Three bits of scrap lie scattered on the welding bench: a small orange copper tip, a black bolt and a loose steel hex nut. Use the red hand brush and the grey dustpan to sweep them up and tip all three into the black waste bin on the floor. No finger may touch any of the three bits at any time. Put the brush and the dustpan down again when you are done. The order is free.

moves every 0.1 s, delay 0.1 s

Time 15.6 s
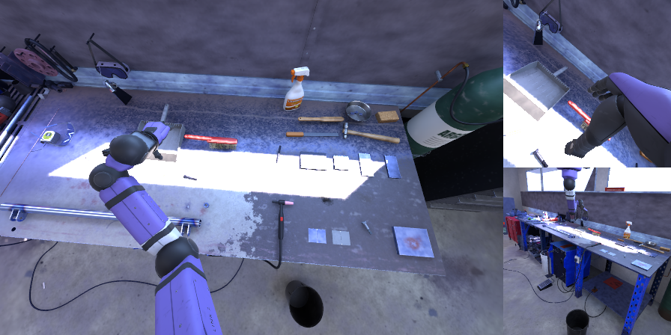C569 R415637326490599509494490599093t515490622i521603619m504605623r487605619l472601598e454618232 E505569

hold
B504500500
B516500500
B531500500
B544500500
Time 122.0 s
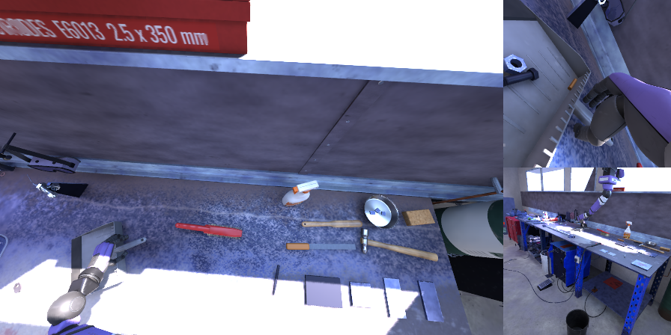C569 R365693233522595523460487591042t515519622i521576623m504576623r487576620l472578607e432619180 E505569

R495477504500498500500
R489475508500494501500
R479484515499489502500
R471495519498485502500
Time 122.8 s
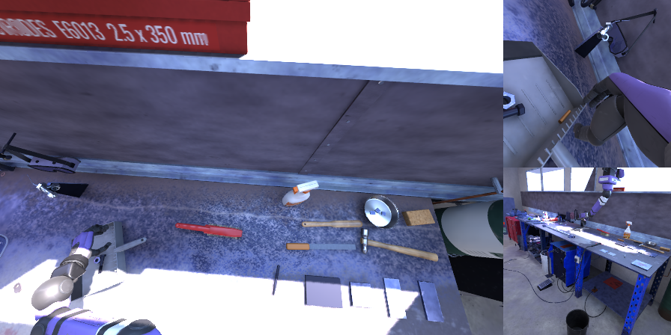C569 R349683242511596525437487577042t515519622i521576623m504576623r487576620l472578607e435622187 E505569

R476500509498482504500
R478500506498482505500
R482500503497482505500
R485499500497482504500
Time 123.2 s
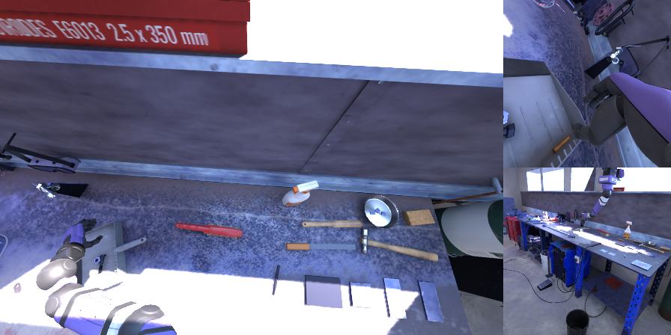C569 R338682247500597524420485558042t515519622i521576623m504576623r487576620l472578607e438623194 E505569

R488498498497481504500
R491499496497481504500
R495499494497482504500
R497498492497482504500
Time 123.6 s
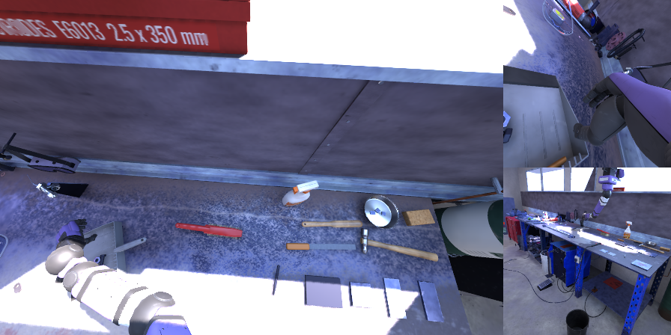C569 R333681246489598519408483535042t515519622i521576623m504576623r487576620l472578607e442625200 E505569

R501498490496482504500
R505499489496482504500
R510500487496482504500
R513499486496482503500
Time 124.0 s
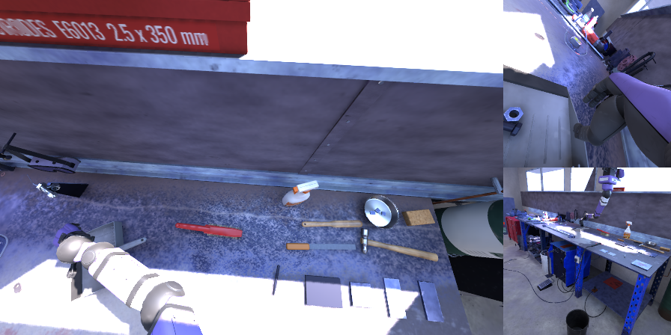C569 R332680242480597512403479511042t515519622i521576623m504576623r487576620l472578607e446627205 E505569

R516498485496482503500
R519499484496482503500
R525500483496482503500
R528499482496482502500
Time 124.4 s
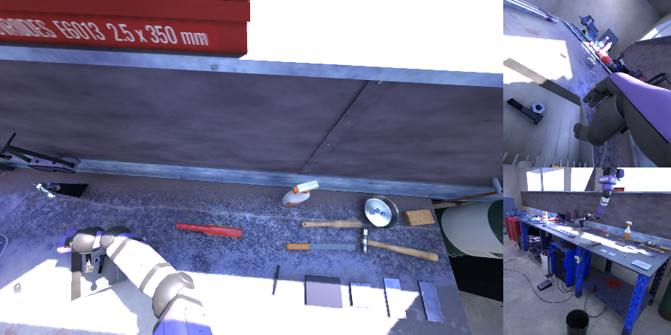C569 R339679235474596502404474486042t515519622i521576623m504576623r487576620l472578607e451628210 E505569

R531500482496481502500
R533500483496481502500
R535501484496483501500
R532502486497486500500
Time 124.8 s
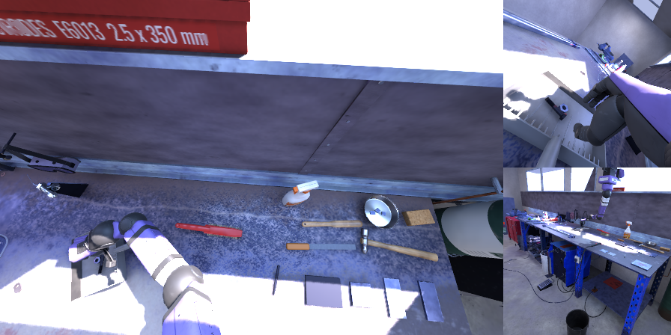C569 R351679228471595491412469463042t515519622i521576623m504576623r487576620l472578607e456629214 E505569

R525503489497489500500
R517502493498493500500
R509501496498496500500
R503501498
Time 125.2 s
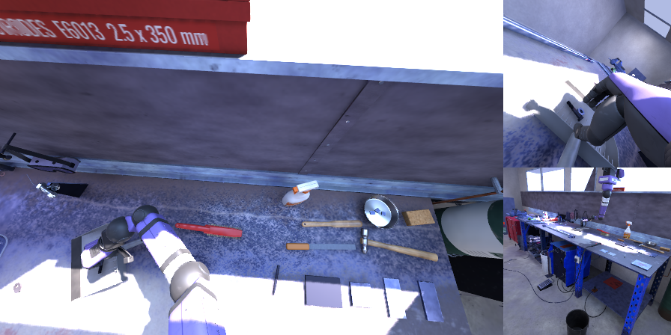C569 R362679223472595484420468450042t515519622i521576623m504576623r487576620l472578607e460630216 E505569

hold
hold
R500507499500501499500
R500514499
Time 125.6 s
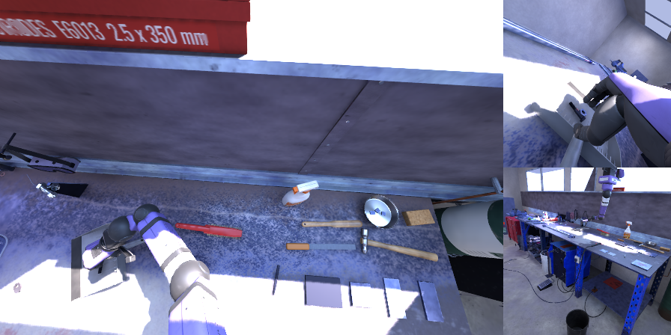C569 R363680223472594482420467449042t515519622i521576623m504576623r487576620l472578607e459629217 E505569

R501520497500502500500
R500523498500502500500
R500522498
R499517500501501500500
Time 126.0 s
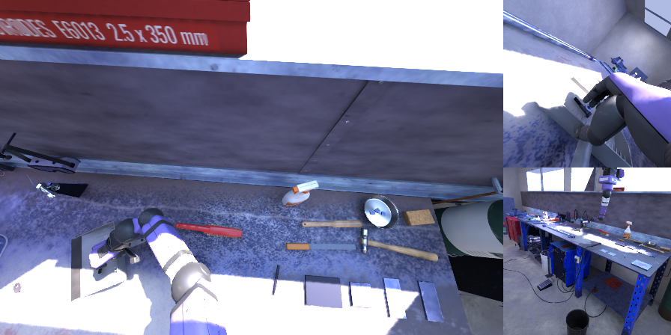C569 R363687222473595483419468451042t515519622i521576623m504576623r487576620l472578607e460630215 E505569

R500514500
R501512499
R499509501
R500508500
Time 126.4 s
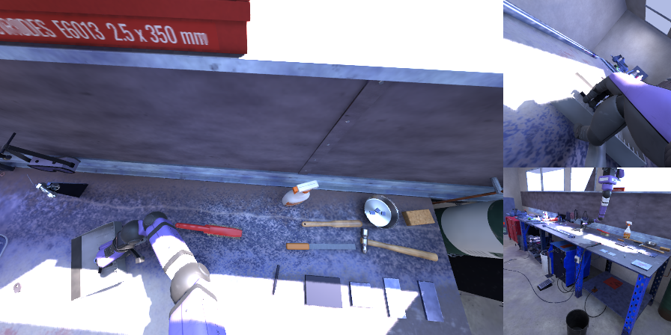C569 R363694222472595484419468452042t515519622i521576623m504576623r487576620l472578607e459630215 E505569

R500505499
R500502500
hold
hold
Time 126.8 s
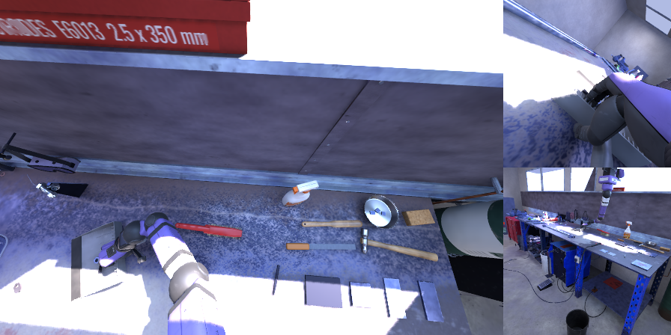C569 R363696222472595484419468451042t515519622i521576623m504576623r487576620l472578607e459630215 E505569

Rt500504500i500497500m500495500r500494500l500496501
Rt500505500i500496500l500495501
Rm500495500r500494500l500494500
Rt500504500i500496500m500495500r500493500l500496500
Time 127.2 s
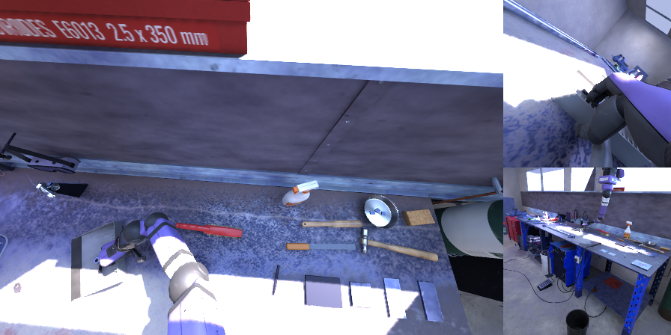C569 R363696222472595484419468451035t515523622i521573623m504572623r487571620l472574608e459630216 E505569

Rt500503500m500495500r500493500l500496500
Rt500503500i500496500m500495500r500493500l500493500
Rt500504500i500496500m500495500r500493499
Rt500504500m500495500r500493499l500495500
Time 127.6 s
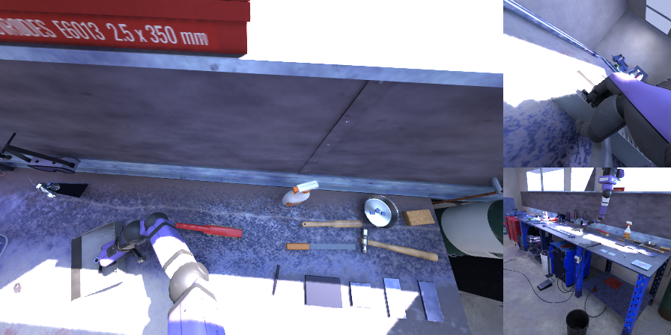C569 R363696222472595484419468452026t515526622i521569623m504566623r487563620l472567608e459630216 E505569

Rt500504500i500496500m500495500r500494500l500495500
Rt500504500i500496500m500495500r500495500
Rt500504500i501496500m500495500r500495500l500495500
Rt500505500i501496500m500495500r500495500l500496500
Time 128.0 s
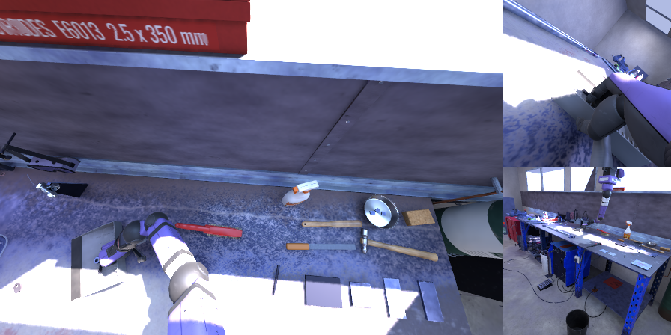C569 R363696222472595484419468452016t515531622i521564623m504560623r487555619l472561608e459630216 E505569

Rt500505500i500496499m500495500l500495500
Rt500505500i500496499m500495500l501495499
Rt500505500i500502500m500496500r501500500
Rt500505500i500504501
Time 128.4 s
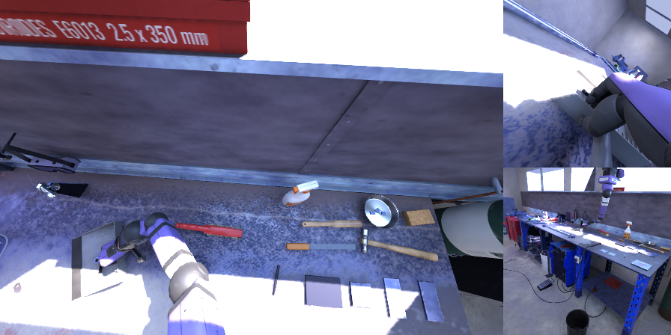C569 R363696222472595484419468451005t515537622i521560622m504554623r487552620l472555607e459630216 E505569

Rt500505500l500504501
Rt501506498i500499500m500497499
Rt503521490i499489497m501492496r500499499l500502500
Rt505533479i499481494m501487493r500498499l500498500
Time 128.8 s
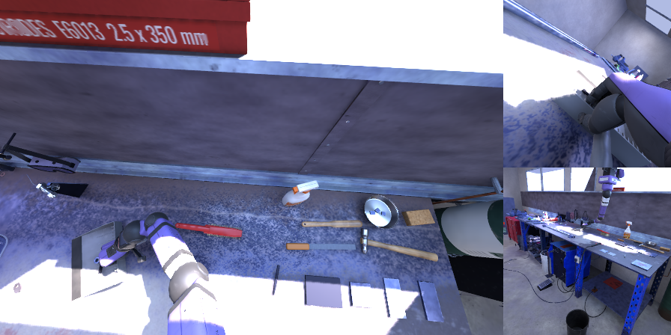C569 R363696222472595484419468451003t515540622i521562623m504553624r488553620l472558608e459630216 E505569

Rt506535476i499481493m501484491r500496498
Rt505535477m502483491r501493497l501500500
Rt505534478l501499500
Rl501498500
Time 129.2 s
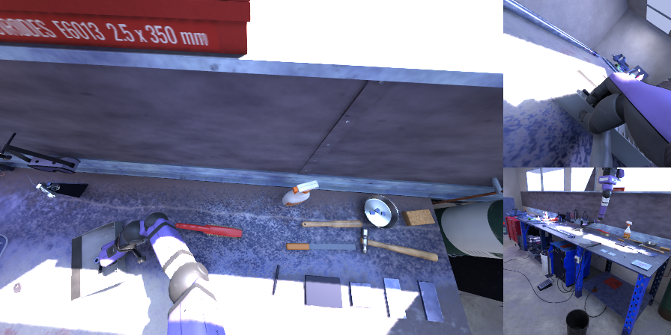C569 R363696222473595484419468451000t516543621i520558622m503553624r488552619l473557607e459630216 E505569

Rt505534477
hold
hold
hold
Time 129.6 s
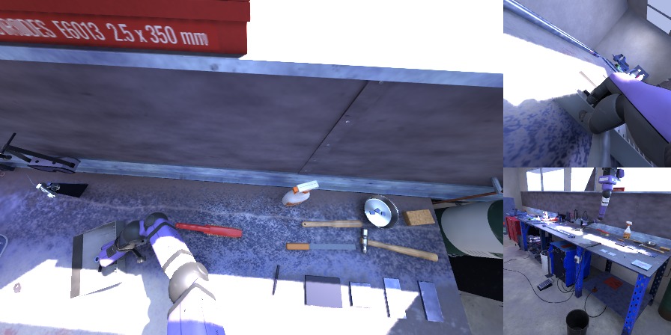C569 R363696222473595484419469451000t516543621i520558622m503552623r488551619l473555607e459629216 E505569

hold
hold
R500493500499501502500t504533478i500483494r500496498l500499500
R500486500498502503500
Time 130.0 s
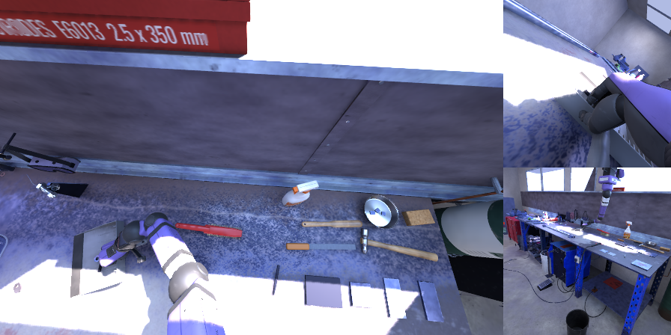C569 R363696222473595484418469451000t516543621i520558622m503552623r488550619l473555607e459630216 E505569

R500480500498503504500
R500476501499504504500
R500474501500506504500t501533478i499482493m503485491r501498499l500499500
R500474500500509503500
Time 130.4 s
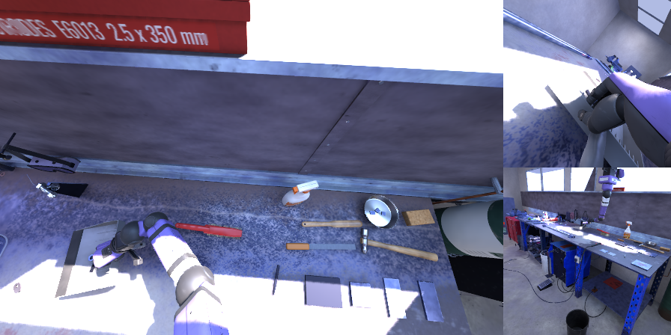C569 R363688222469593484417465456000t518543621i521559622m503551623r488549618l473554607e462632213 E505569

R500474499500511503500
R500475499500512502500
R500475500500511502500t499533478m503485490r500499500l500499500
R499474500500511503500
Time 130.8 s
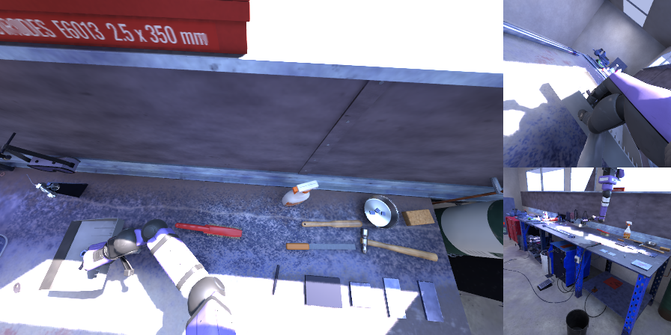C569 R363677222465593489412463470000t518543620i520558622m503550623r488549618l473553607e469637205 E505569

R500475500500511503500
R500477499500511502500
R500481499500508502500
R500486499501506502500
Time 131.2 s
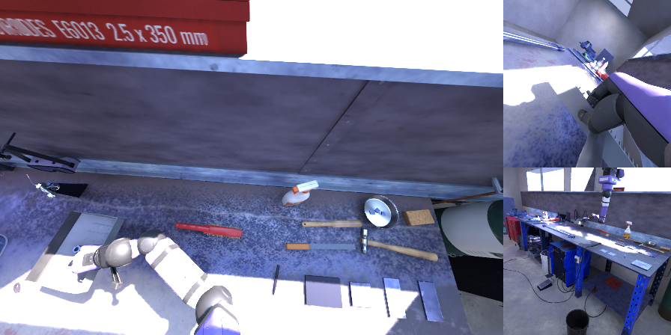C569 R363667222462592494409461485000t518543620i520558622m503550623r488549618l473552607e474640199 E505569

R500493501t498532479m502484491r500498499
R500497500
hold
hold
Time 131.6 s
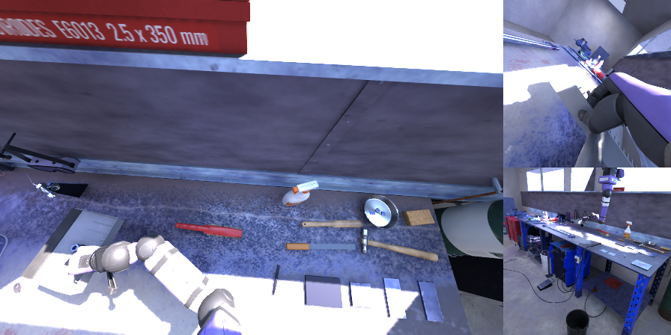C569 R363665222461592496409461488000t518543620i520558622m505551623r488548618l473552607e476641197 E505569

Rt496532479
hold
R499499500
R499500500
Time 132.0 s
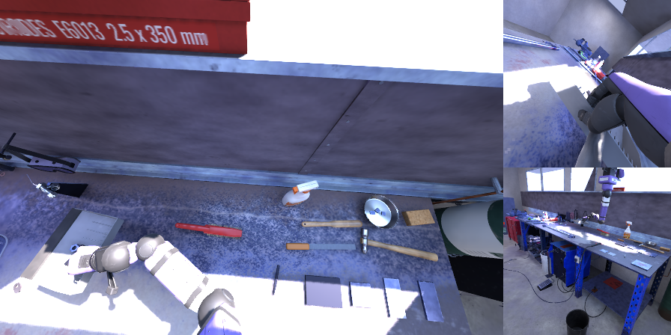C569 R363665222461592496409461488000t518543620i520558622m505550623r488548618l473552607e476641197 E505569

hold
hold
hold
R500499500502499501500t495532479r501498499
R500499500504497501500
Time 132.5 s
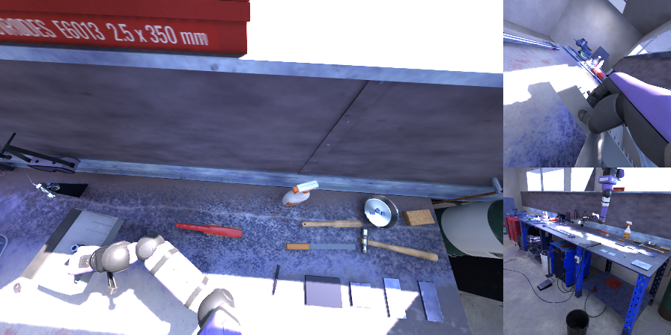C569 R363665222461592496409461488000t518543620i520558622m505550623r488548618l473552607e476641197 E505569

R500500500507495500500
R499501500508494500500
R499501499509494499500t494532479
R500501499509494499500
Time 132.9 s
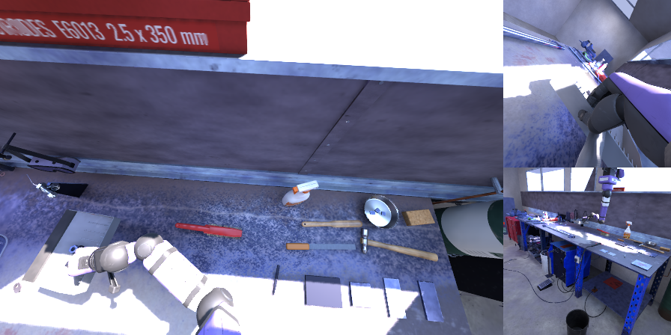C569 R363666222461592501410462479000t518543620i520558622m505551623r488548618l473552607e475640198 E505569

R500500499507495500500
R500500500504496500500
R500499500502498500500
hold
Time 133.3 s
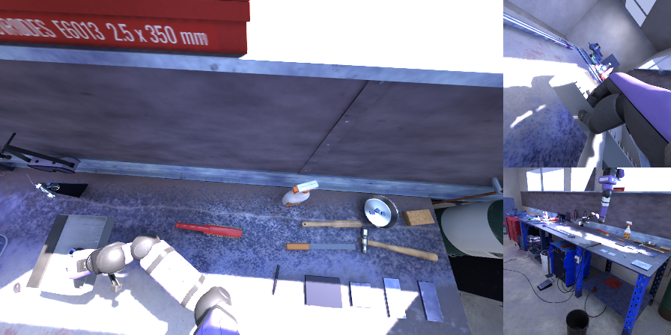C569 R363666222463593507411467469000t517543620i520558622m505551623r488548618l473552607e473640199 E505569

R500499500
Rt494531480i500483494r500496498
hold
B499500498
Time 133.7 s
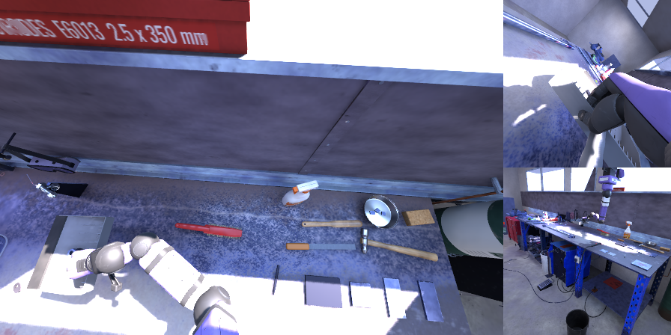C569 R363666222463593507411467468000t517543620i520558622m505551623r488549618l473552607e473640199 E505569

B498500495
B497500491
B496500487
B495500482
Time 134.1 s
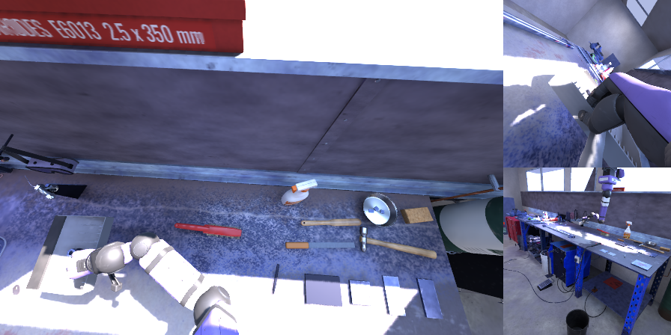C569 R363666222463593507411467468000t517543621i520558622m505551623r488548618l473552607e473640199 E505569

B493500478
B491500475
B489500472
Rm501483489r501495498 B487499468
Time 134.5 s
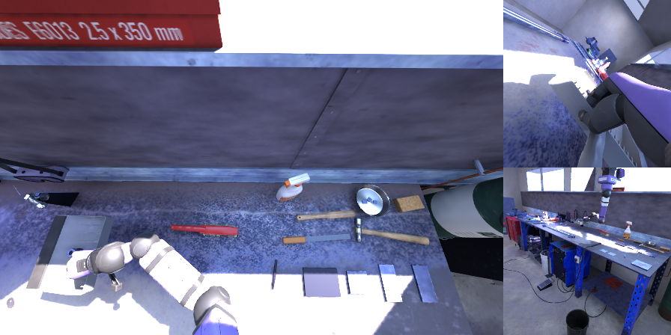C569 R363666222463593507411467468000t517543621i520558622m505551623r488548618l473552607e473640199 E505569

B486498464
B483498461
Ri500484494r501497498 B481497457
B478496454
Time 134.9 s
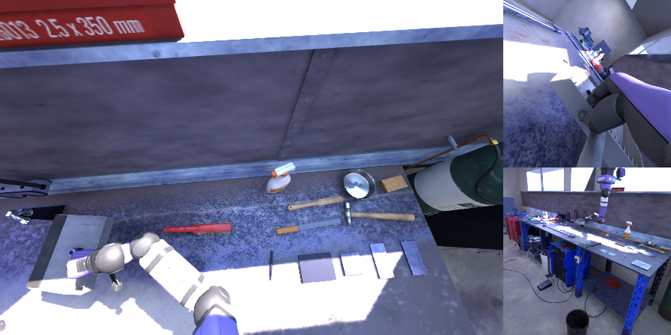C569 R363667222463593507411467468000t517543621i520558622m504550623r488548618l473552607e473640199 E505569

B475495451
Ri499485495r501495498 B472493448
B470490445
B467488442
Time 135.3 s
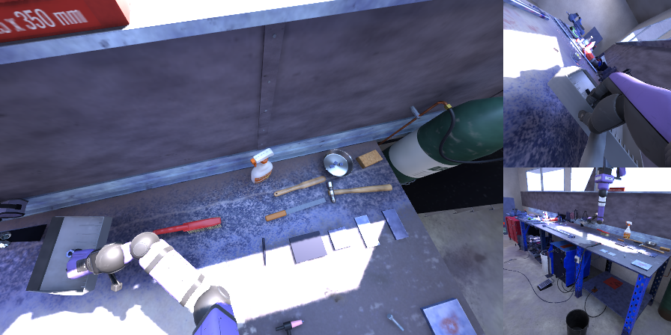C569 R363666222463593507411467468000t517543621i522558622m504551623r488549618l473552607e473640199 E505569

B463486439
B461483436
B459479434
B456476432
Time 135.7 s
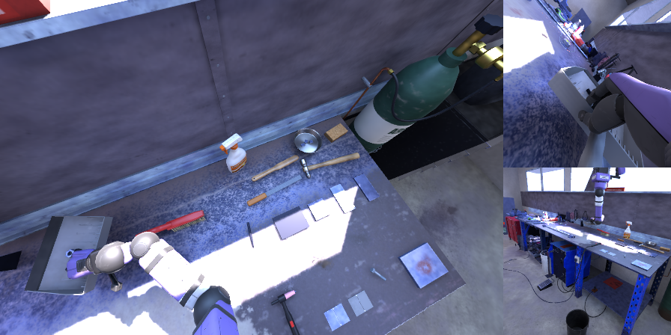C569 R363666222463593507411467468000t517543621i522558622m504551623r488548618l473552607e473640199 E505569

B454471430
B453466428
B452463426
B452458425
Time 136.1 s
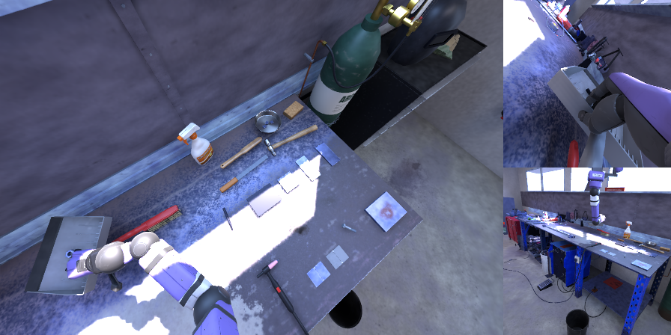C569 R363667222464593507411467468000t517543621i522558622m504551623r488548618l473552607e473640199 E505569

B453453424
B454449422
B455444421
B457440420
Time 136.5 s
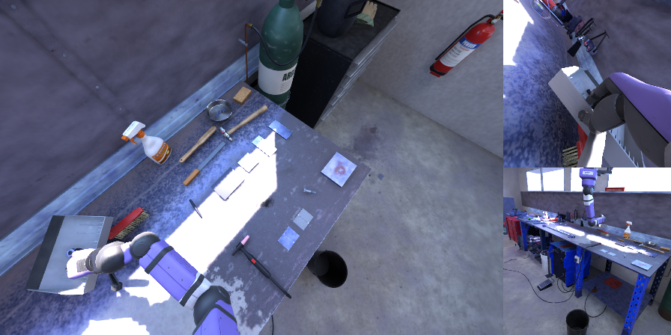C569 R363666222463593507411467468000t517543621i522558622m504550623r488548618l473552607e473640199 E505569

B460436420
B463433419
B467430419
B472428419
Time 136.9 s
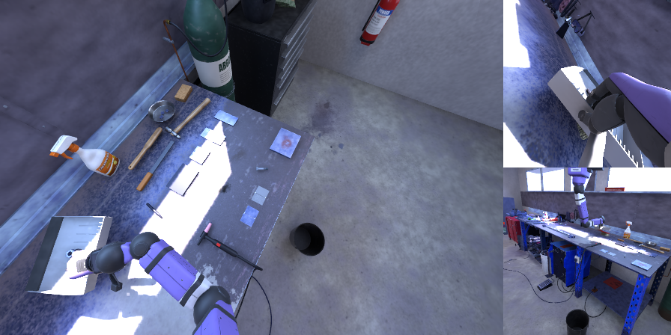C569 R363666222464593507411467468000t517543621i522558622m504551623r488548618l473552607e473640199 E505569

R500499501500500501500 B476427419
B480426419
B486426420
B491427420
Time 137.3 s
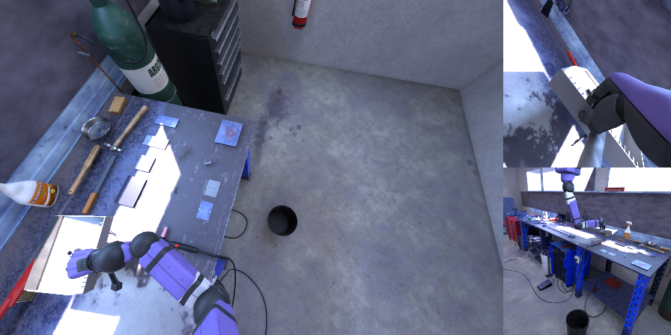C569 R363666222463593506411467468000t517543621i522558622m504550623r488548618l473552607e473640199 E505569

B494429421
R500498499 B498431423
B503434424
B507437425
